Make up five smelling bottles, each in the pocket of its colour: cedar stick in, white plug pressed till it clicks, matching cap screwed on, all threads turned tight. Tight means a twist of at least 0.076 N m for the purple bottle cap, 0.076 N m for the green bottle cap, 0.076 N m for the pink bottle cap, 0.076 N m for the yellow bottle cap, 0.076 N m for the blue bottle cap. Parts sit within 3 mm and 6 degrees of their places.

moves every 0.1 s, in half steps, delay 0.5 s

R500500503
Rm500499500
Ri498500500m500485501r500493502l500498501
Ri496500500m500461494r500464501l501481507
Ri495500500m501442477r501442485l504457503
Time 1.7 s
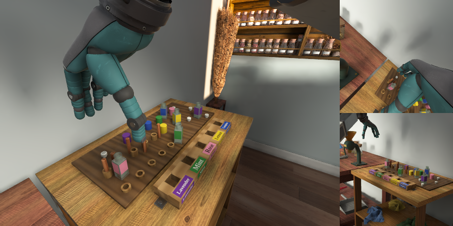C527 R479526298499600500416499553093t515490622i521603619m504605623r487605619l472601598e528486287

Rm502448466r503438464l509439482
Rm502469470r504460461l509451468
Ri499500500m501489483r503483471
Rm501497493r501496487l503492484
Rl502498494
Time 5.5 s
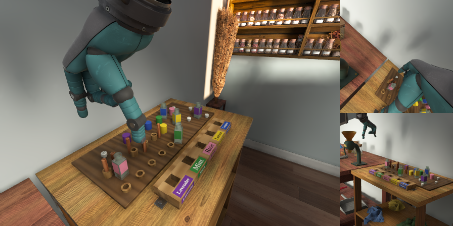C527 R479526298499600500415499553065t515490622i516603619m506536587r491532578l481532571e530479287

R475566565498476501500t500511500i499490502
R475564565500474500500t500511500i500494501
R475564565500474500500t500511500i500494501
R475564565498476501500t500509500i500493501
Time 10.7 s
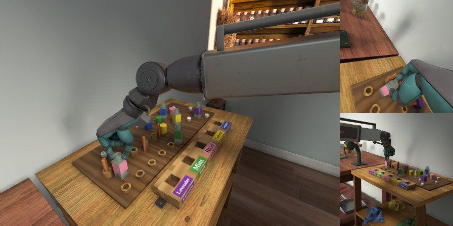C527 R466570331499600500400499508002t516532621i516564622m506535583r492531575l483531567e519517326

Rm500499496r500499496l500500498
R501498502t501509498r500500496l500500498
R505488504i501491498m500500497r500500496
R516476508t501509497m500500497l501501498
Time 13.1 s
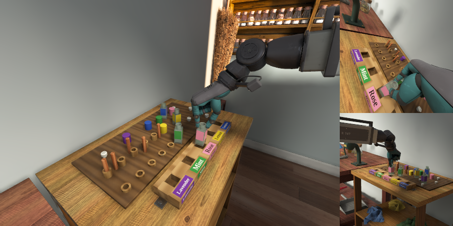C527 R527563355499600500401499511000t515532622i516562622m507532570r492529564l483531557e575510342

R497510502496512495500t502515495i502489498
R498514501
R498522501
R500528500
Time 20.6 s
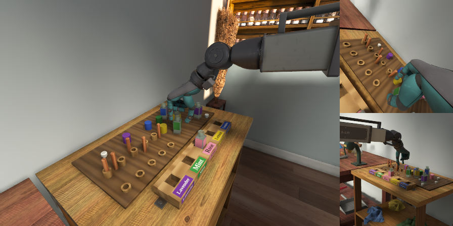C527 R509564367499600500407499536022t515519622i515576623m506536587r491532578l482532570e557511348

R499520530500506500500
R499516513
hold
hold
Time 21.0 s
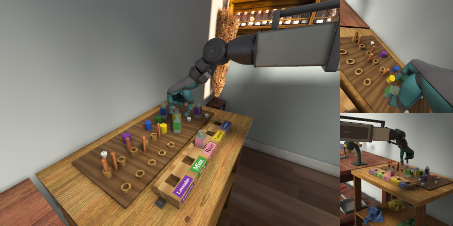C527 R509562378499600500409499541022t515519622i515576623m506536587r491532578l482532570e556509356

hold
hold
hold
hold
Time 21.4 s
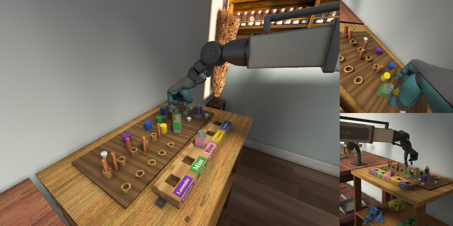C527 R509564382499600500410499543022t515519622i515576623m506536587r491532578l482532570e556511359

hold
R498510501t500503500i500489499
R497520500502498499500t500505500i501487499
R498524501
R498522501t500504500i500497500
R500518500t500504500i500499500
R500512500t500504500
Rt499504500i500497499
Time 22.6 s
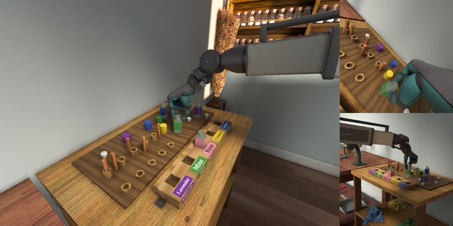C527 R509570382500600501409499542009t515526622i516564623m506536587r491532578l482532570e555516359

Rt501510496i501493498m500498496r500499496l501499497
Rt501515495i502486497m500498496l502499496
Rt501513496m500498496r500499496
Rm500498496r500499496l502499496
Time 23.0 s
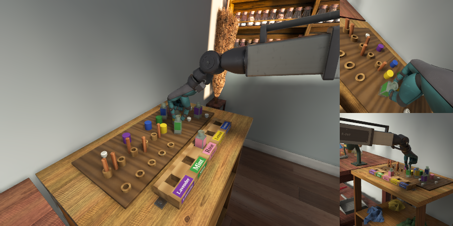C527 R509570382500600501409499542006t515529622i516564622m506536587r491532578l482532570e555517359

Rm500498496r500499496l501499496
Rm500499496r500499496l501499496
Rm500499496r500499496l501500496
Rm500499496r500499496
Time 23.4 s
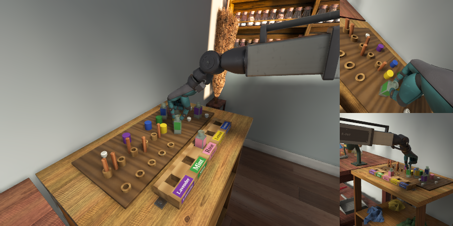C527 R509570382500600501409499542001t515533621i516563622m507534583r491531575l483531567e555517359

R499490498500502500500m500499496r500499496l500500498
R501478492500504500500m500499496r500499496l500500498
R505472466500510500500
R508472440500516500500m500500497r500500496l500501499
R509474420500518500500
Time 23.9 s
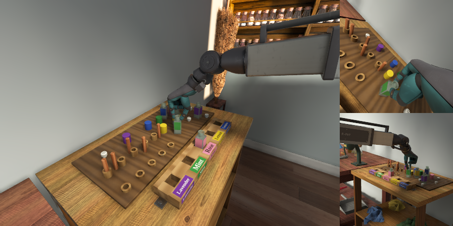C527 R509570382500600501409499542000t515533621i516563622m507533578r492529571l484530561e555517359

R509478410500520500500
R512484407500522500500m500501498r500500497
R512488407497522500500
R512490407497522500500
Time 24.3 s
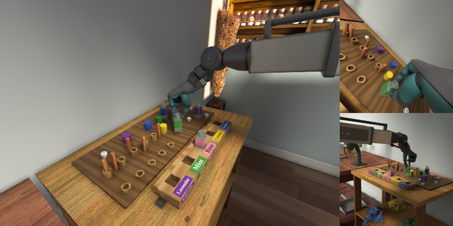C527 R510566377500600501412499547000t515533621i516563622m507531573r492528567l484530558e557512351

R510496411499520498500
R507508431500516500500
R504518455498512501500
R503516480
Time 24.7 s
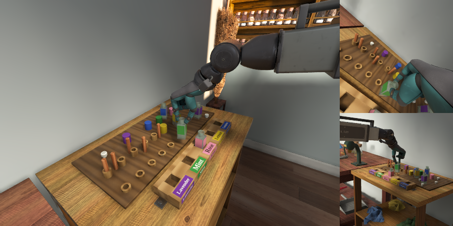C527 R512561357499600501420499560000t515533621i516563622m507532571r492528565l483531557e559508329

hold
R500500503
hold
hold
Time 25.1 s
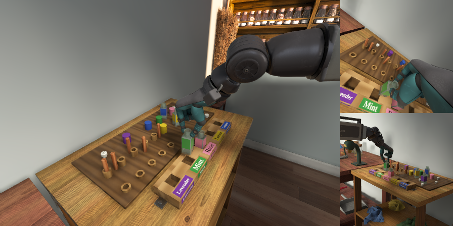C527 R514561341499600501428499570000t515533621i516563622m507533570r492528565l483531557e560508316

R500500503500506500500
R500502500501514502500
R500504500502516503500
R500504500502516503500
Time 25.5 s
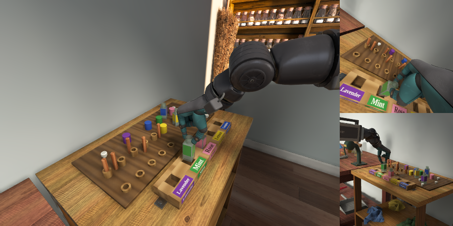C527 R514563338499600500430499572000t515533621i516563622m507533570r492528565l483531557e560510313

R500508500t503511496l501500500
R501516502
R500524503499500498500
R500528503
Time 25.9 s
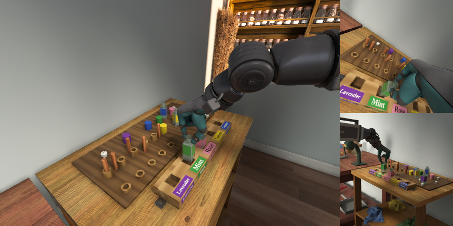C527 R514563338498600501435498576000t515533621i516563622m507533570r492528565l483531557e560511312

R500522503
R501514502
R500506503
R500504503
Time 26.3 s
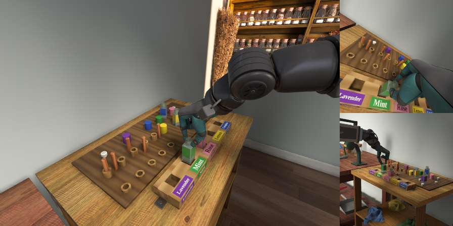C527 R514566338497600502439497579000t516533621i516563622m507533570r492528564l483531556e559513311

hold
hold
Rt500509497i501491498
R498500501500498500500t500503499i500497499r500500499
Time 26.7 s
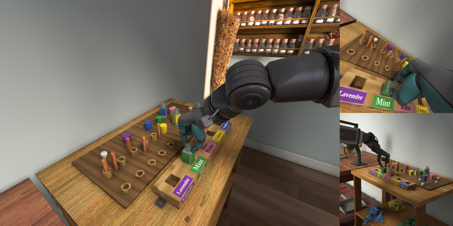C527 R514570338497600501439497579000t516533621i516563622m507533570r492528564l483531556e559516311

Rt500499500i500501500r500500501
Rr499500500
Rt501499500r500500499
Rt501499500i500501500r500500499
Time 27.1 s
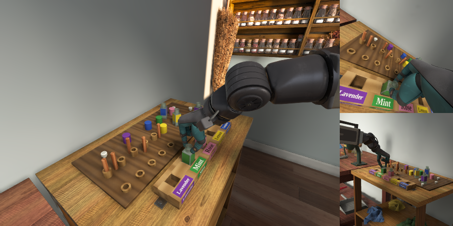C527 R514571338497600501439497579000t516533621i516563622m507533570r492528564l483531556e559516311

Rt500497500i499503500
R500484507t500493500i500507500m500500504r500500503l500499503
R499460516t499490500i499510500m500501505l499500508
R496458542t499491501m500502511r499502507l499500507
R495472575499496498500m500501506r499501506l499502510
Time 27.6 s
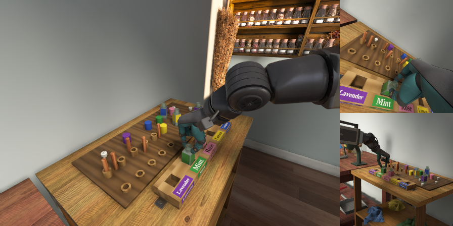C527 R514571338497600501439497579003t516531621i516565622m507533570r492528565l483531556e559516311

R492482595499492498500i500501500m500501504r499501505
R491488600500492500500t500499500m500501503r500501504l500501506
R491492600500494500500r500501503
R490494599500494500500m500501503r500501502l501501502
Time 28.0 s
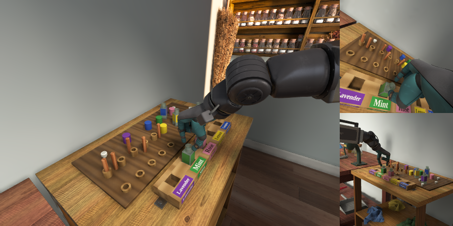C527 R514565340497600501439497579015t516524621i515573623m507533574r492528568l483530561e559511314

R490496599500492500500m499501503r500501502l501501502
R491496600500492500500m499501503
R493500599500494500500m500501503
R491504597502494499500m500501503
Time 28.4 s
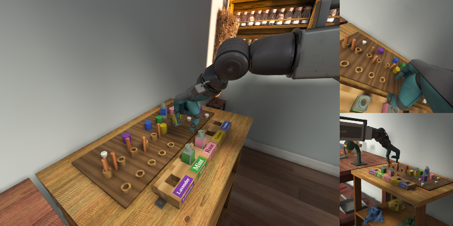C527 R512562360498600501435498576020t515520622i515576623m507534581r492530576l482531569e556509333

R493512579502494499500
R495522555
R497520530500498500500
R499508513
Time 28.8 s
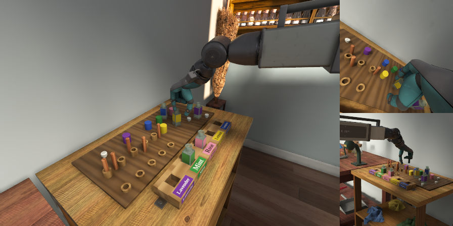C527 R510561382499600500431499572021t515520622i515576623m506535584r492531578l482532570e553508353

hold
hold
hold
hold
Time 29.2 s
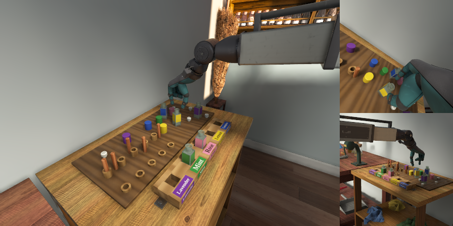C527 R509564397500600500428500570021t515520622i515576623m506536586r492531578l482532571e551511365

R500510500501500502500t500502500i500499500
R499520498t500505500i500496500
R499524498
R498522501t500504500
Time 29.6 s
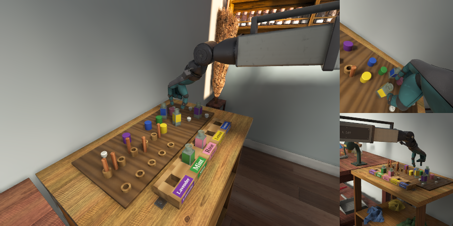C527 R509564397500600500428500569021t515520622i515576623m506536586r492531578l482532571e551511366

R500516503t500504500i500498500
R501512502t500504500i500498500
Rt500504500
Rt500504500
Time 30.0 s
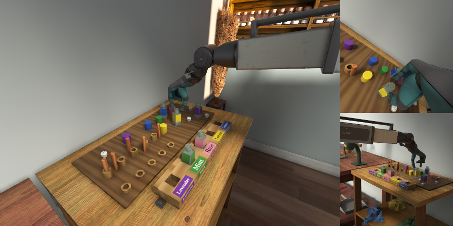C527 R509568397499600501428499569016t515523622i515573623m506536586r492531578l482532571e552515365

Rt500504500i500499500
Rt500504500
Rt500504500i500499500
Rt500504500i500499500
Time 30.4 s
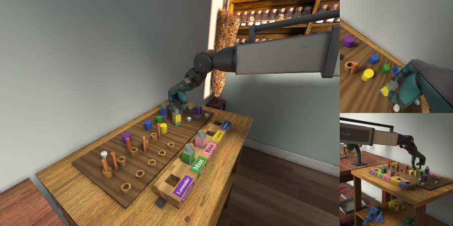C527 R509570397499600501428499569011t515528622i515571623m506536586r492531578l482532571e552517365

Rt500504500i500498500
Rt500504500
hold
Rt500501499i500501500
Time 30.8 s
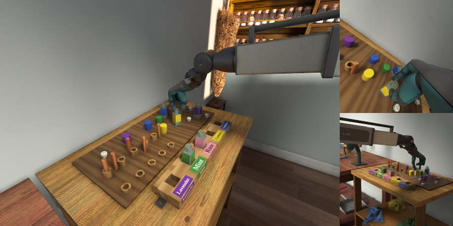C527 R509570397499600501428499569006t516532622i515570623m506536587r492531578l482532571e552517365

Rt500505497i501495499m500499498r500499498l500500499
Rt501510495i502489498m500498496r500499496l501499496
Rt501511496i502487498l502499496
Ri501489498m500498496r500499496l502499496
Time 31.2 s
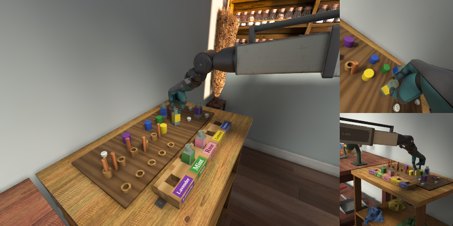C527 R509570397499600501428499569002t516535622i515569623m506536587r492531578l482532571e552517365

Rm500498496r500499496l502500496
Rt501511496i501489498m500499496r500499496l501499496
Rm500499496r500499496l501499496
Rm500499496r500499496l501499496
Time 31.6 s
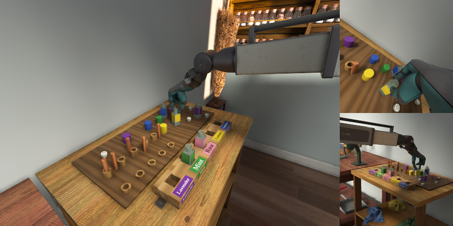C527 R509570397499600501428499569000t516537621i516567623m506535583r492531576l482531567e552517365

Rm500499496r500499496
R500498500m500499496r500499496l500500498
R503488498500498500500m501499496r500499496l500501498
R511476492500492500500
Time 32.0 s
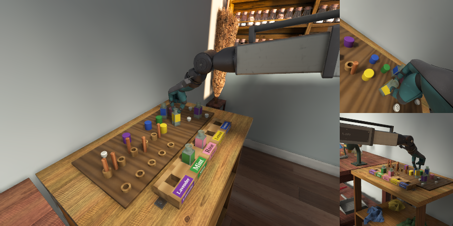C527 R509570397499600501428499569000t516537621i516567623m506533579r492529572l484530562e552517365

R533468474500482500500m500500497r500500497l500501499
R556466455500472500500
R574472442500466500500
R580478437499464498500m500501498r500501497
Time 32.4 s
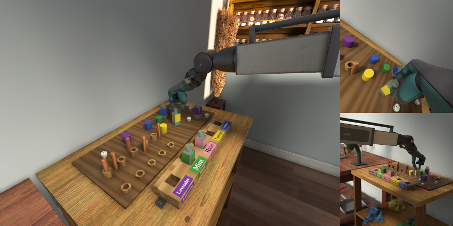C527 R509569397499600501428499569000t516537621i516567623m507532574r492528568l484530559e552516365

R584484435497462500500
R579490435497462500500
R564506449499470498500
R543518467499478498500
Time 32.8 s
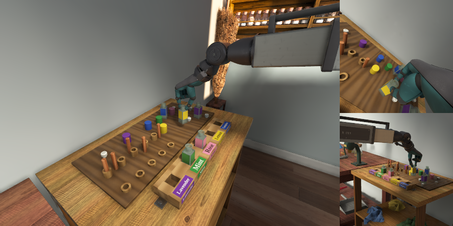C527 R518563389499600501418498557000t516537621i516567623m507532572r492528566l483531557e560511362

R521516485
R505506496
hold
hold
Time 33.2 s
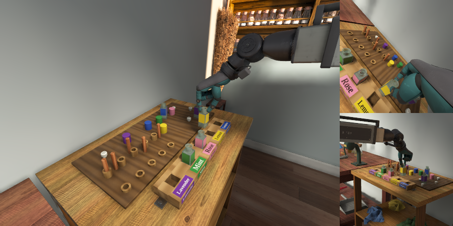C527 R535560375499600501406499533000t516537621i516567623m507533570r493529564l483531557e580508353

R501504502500500503500
R503510500501502504500
R501514502
R501516502t502510496l501500500
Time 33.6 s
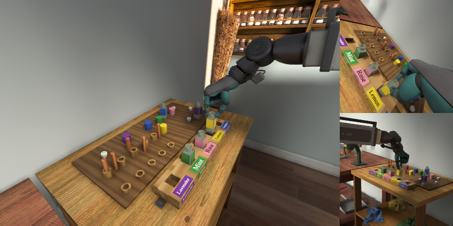C527 R540563372499600500404499527000t516537621i516567623m507533570r493529564l483531557e585510351

R498522501
R498528501
R498524501
R501514502
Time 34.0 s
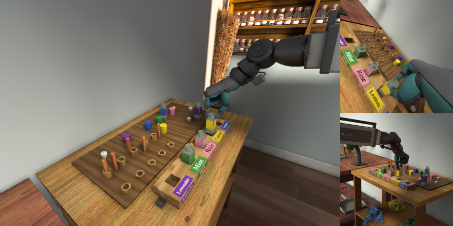C527 R540564372497600501404497527000t516537621i516567623m507533570r493529564l483531557e586511351

R501506502
R498504501
hold
hold
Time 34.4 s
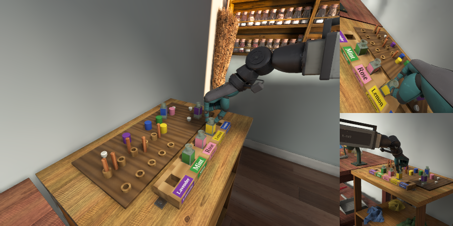C527 R540570372498600501404497527000t516537621i516567623m507533570r493529564l483531556e586516351

Rt501507497i501492498
R500502500500498500500t500502499i500497499r500500499
Rt500499500i500501500r500500501
R500502503r499500500
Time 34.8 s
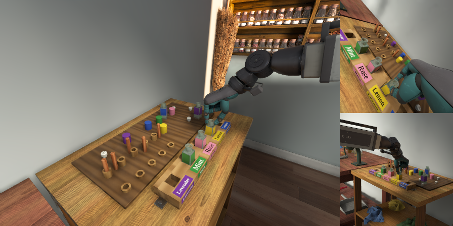C527 R540571372497600501404497527000t516537621i516567623m507533570r493529564l483531556e586516351

Rt500499500i500501500r500500499
Rt500499500i500501500r500500499
Rt500496500i500503500
R495486504500502500500t500489500i500507500m500500504r500500503l500499503
R490462510500506500500t500481501i500509501m500501506r499499505l499500509
R471456528500512500500t499486501i499506500m500502511r499501509l499500507
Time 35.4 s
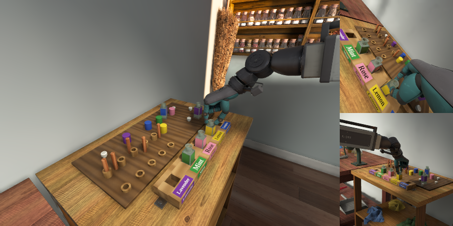C527 R540571372497600501404497527000t516536621i516569623m507533570r493529565l483531556e586517351

R446470549500518500500t499493501m499502511
R430482563500522500500i499499500m499501507l500502507
R424488569499524498500i500498500m500501505r499502505l500502507
R424492569499524498500m500501503r500501503l500501502
R426496568500524500500m500501503r500501502l500501502
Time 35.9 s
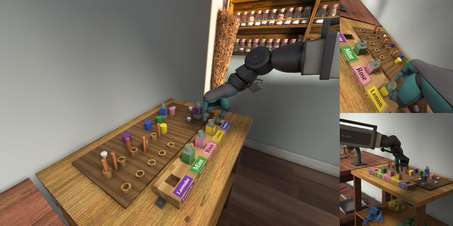C527 R538566374497600501405497530018t516523622i516577623m507533574r492528569l483530561e583512352

R426496568503524500500m500501502l500500502
R426496568502524499500
R426498568500522500500m500501501
R426502568500522500500
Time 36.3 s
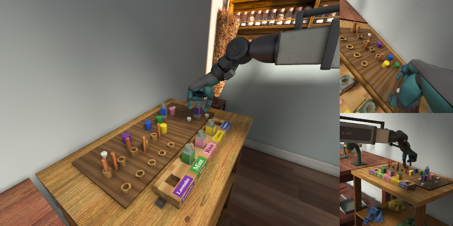C527 R525562385498600500410498543022t515519622i515577623m506534583r492530575l482532568e571509360

R438512557500520500500
R456524542501516502500
R478522524503510500500
R491510509
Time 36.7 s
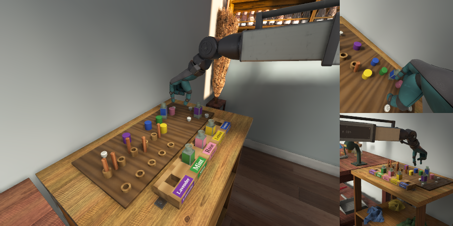C527 R507561402499600500420499560022t515519622i515576623m507536586r492531578l482532570e549509374

hold
hold
hold
hold
